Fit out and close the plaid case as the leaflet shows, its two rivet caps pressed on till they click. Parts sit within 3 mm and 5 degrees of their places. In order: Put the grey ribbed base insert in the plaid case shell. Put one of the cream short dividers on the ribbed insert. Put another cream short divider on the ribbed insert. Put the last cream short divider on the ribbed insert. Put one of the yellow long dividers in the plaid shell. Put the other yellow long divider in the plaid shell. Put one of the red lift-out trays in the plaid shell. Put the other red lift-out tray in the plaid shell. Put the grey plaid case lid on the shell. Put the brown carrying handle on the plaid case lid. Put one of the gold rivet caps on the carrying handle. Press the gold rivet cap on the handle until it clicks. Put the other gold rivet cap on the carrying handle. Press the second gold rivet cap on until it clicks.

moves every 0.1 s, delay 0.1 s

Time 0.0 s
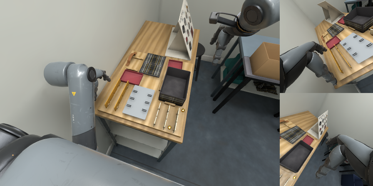C555 R570577351500600501532499595096t517487622i529606624m506607625r482607621e617557262 L455620340500600500468500405096t517513622i529394624m506393625r482393621e457622247 E519555

hold
R500498500 L500498500
R500493500e500493500 L500493500e500493500
R500489500e500489500 L500489500e500488499
R500491500e500491500 L500492500e500490498
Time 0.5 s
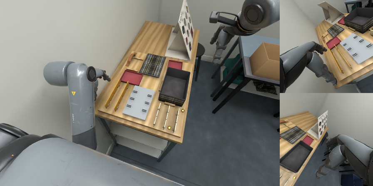C555 R570576351500600501532499595096t517487622i529606624m506607625r482607621e617558262 L455620340500600500468500405096t517513622i529394624m506393625r482393621e457623248 E519555

hold
R500500500
L500500500
hold
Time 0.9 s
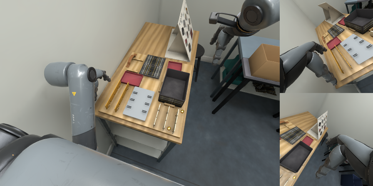C555 R570577351500600501532499595096t517487622i529606624m506607625r482607621e617557262 L455620340500600500468500405096t517513622i529394624m506393625r482393621e457622247 E519555

hold
B500500499
B500500495
B500500488
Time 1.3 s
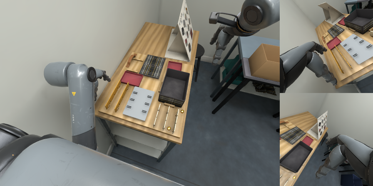C555 R570577351500600501532499595096t517487622i529606624m506607625r482607621e617557262 L455620340500600500468500405096t517513622i529394624m506393625r482393621e457622247 E519555

B500500480
R501500499 B500500473
B500500467
R501500499 L501499500 B500500462
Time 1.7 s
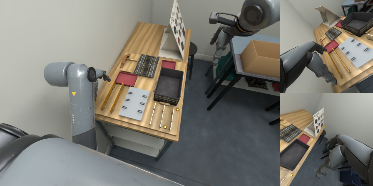C555 R570577351500600501532499595096t517487622i529606624m506607625r482607621e617557264 L455620340500600500468500405096t517513622i529394624m506393625r482393621e457622247 E519555

B500500457
L501500500 B500500452
B500500446
R501499499 B500500441
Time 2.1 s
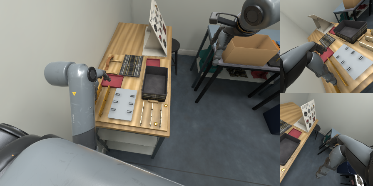C555 R570577351500600501532499595096t517487622i529606624m506607625r482607621e616557264 L456620340500600500468500405096t517513622i529394624m506393625r482393621e456622247 E519555

B500500436
R501500499 B500500432
B500500429
B500500425
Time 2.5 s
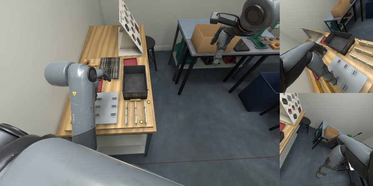C555 R570577350500600501532499595096t517487622i529606624m506607625r482607621e616557265 L456620340500600500468500405096t517513622i529394624m506393625r482393621e456622246 E519555

B500500422
B500500420
B500500418
B500500416
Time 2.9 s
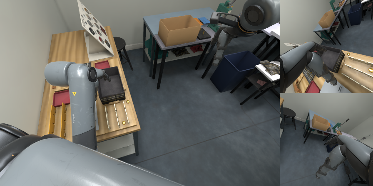C555 R570577350500600501532499595096t517487622i529606624m506607625r482607621e616557265 L456620340500600500468500405096t517513622i529394623m506393625r482393621e456622246 E519555

B500500416
B500500416
L500500500 B500500416
B500500417
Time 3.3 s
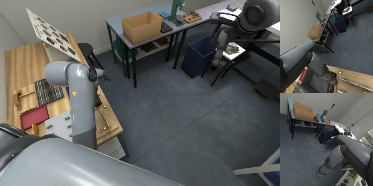C555 R570577350500600501532499595096t517487622i529606624m506607625r482607621e616557265 L456620340500600500468500405096t517513622i529394623m506393625r482393621e456622246 E519555

B500500418
B500500420
B500500422
B500500426
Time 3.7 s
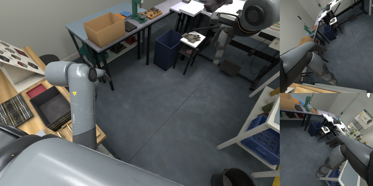C555 R570577350500600501532499595096t517487622i529606623m506607625r482607621e616557265 L456620341500600500468500405096t517513622i529394624m506393625r482393621e456622246 E519555

B500500429
B500500433
B500500437
B500500442
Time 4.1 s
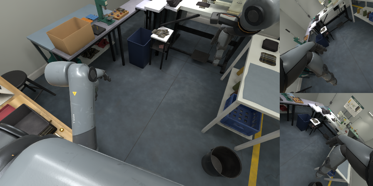C555 R570577350500600501532499595096t517487622i529606624m506607625r482607621e617557262 L456620341500600500468500405096t517513622i529394623m506393625r482393621e457622248 E519555

B500500447
L499500499 B500500452
B500500458
R499500500 B500500464
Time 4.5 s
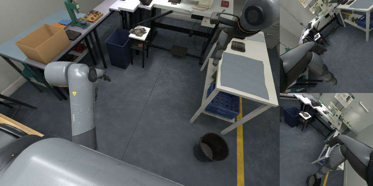C555 R570577350500600501532499595096t517487622i529606624m506607625r482607621e616557264 L456620340500600500468500405096t517513622i529394623m506393625r482393621e456622247 E519555

B500500470
B500500476
R499499501 L499500500 B500500483
R498499501 B500500490
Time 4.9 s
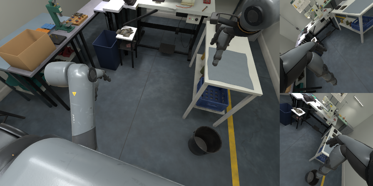C555 R570577351500600501532499595096t517487622i529606624m506607625r482607621e617557263 L456620340500600500468500405096t517513622i529394623m506393625r482393621e457622247 E519555

hold
L499500500 B502500502
B505500507
B510500514
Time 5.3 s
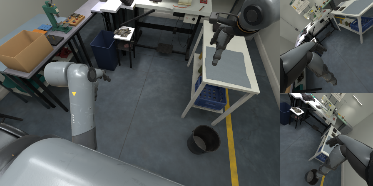C555 R570577351500600501532499595096t517487622i529606624m506607625r482607621e617557262 L455620340500600500468500405096t517513622i529394623m506393625r482393621e457622248 E519555

B514500521
L499501502 B519500526
R499501502 B522501531
Le504500501 B526501536
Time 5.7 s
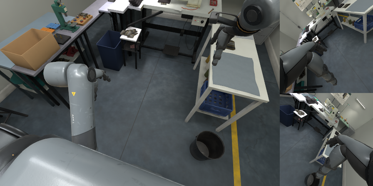C555 R570577351500600501532499595096t517487622i529606624m506607625r482607621e617557260 L455620340500600500468500405096t517513622i529394623m506393625r482393621e457622247 E519555

R499500501 B530501541
B534501544
B537502550
B540502555
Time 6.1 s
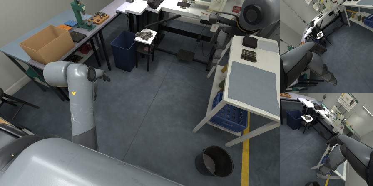C555 R569577351500600501532499595096t517487622i529606624m506607625r482607621e617557258 L455620340500600500468500405096t517513622i529394623m506393625r482393621e457622247 E519555

B544502559
R498500501 L498500500 B547503562
B549503567
Le505499500 B552504569
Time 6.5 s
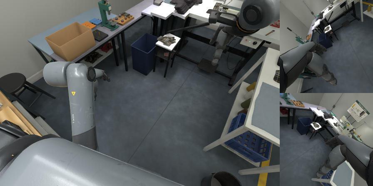C555 R569577351500600501532499595096t517487622i529606624m506607625r482607621e617557263 L455620340500600500468500405096t517513622i529394623m506393625r482393621e458622248 E519555

B554504572
B556504575
B558504576
B559505579
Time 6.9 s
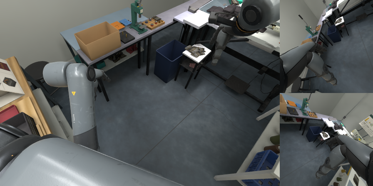C555 R569577351500600501532499595096t517487622i529606624m506607625r482607621e616557256 L455620340500600500468500405096t517513622i529394623m506393625r482393621e458622246 E519555

B560505581
B561505581
B562505581
B562505583
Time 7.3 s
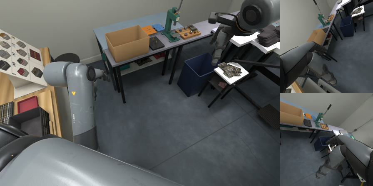C555 R569577351500600501532499595096t517487622i529606624m506607625r482607621e617557255 L455620340500600500468500405096t517513622i529394623m506393625r482393621e458622246 E519555

B563505583
B562505582
B561505582
B561505581
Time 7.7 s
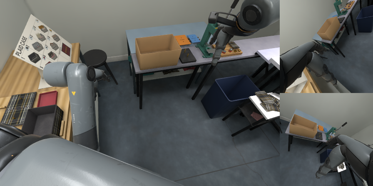C555 R569577351500600500532500595096t517487622i529606623m506607625r482607621e616557255 L455620340500600500468500405096t517513622i529394623m506393625r482393621e458622245 E519555

B560505579
B558505577
B556505575
B555505572
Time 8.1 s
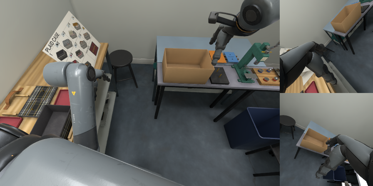C555 R569577351500600500532500595096t517487622i529606624m506607625r482607621e616557256 L455620340500600500468500405096t517513622i529394623m506393625r482393621e458622245 E519555

B553505568
B550504564
B547504560
B544504557
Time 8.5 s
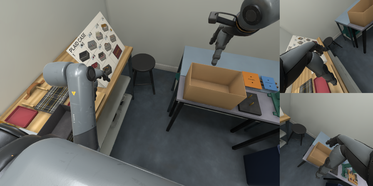C555 R569577351500600500532500595096t517487622i529606623m506607625r482607621e617557257 L455620340500600500468500405096t517513622i529394623m506393625r482393621e458622245 E519555

B541503553
B538503546
L500500499 B535502541
B531502536
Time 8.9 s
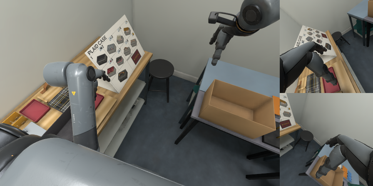C555 R569577351500600500532500595096t517487622i529606623m506607625r482607621e617557258 L455620340500600500468500405096t517513622i529394623m506393625r482393621e459622246 E519555

Le496501500 B527502531
R500499498 B524501526
R500499498 L499499499 B520501519
B515501514
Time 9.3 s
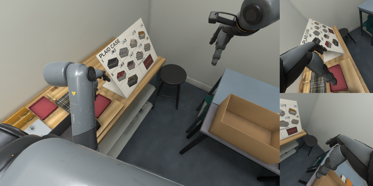C555 R569577351500600500532500595096t517487622i529606623m506607625r482607621e617557260 L455620340500600500468500405096t517513622i529394623m506393625r482393621e458622246 E519555

L502499499e496500499 B511501511
R501499497 B507501507
B503501504
B500501505
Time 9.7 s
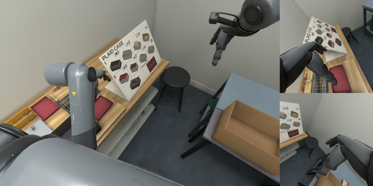C555 R570577351500600500532500595096t517487622i529606623m506607625r482607621e617557262 L455620340500600500468500405096t517513622i529394623m506393625r482393621e457622247 E519555

B500501511
B500501520
R499500502 L499501500 B500501529
R498500502 L498501501 B500501536
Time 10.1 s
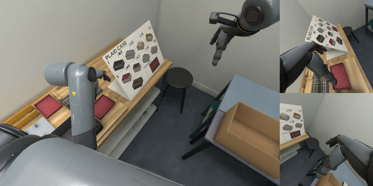C555 R570577351500600501532499595096t517487622i529606623m506607625r482607621e617557262 L455620340500600500468500405096t517513622i529394623m506393625r482393621e457622248 E519555

B500501542
Le505500501 B499501547
B499501552
R499500500 B500501559
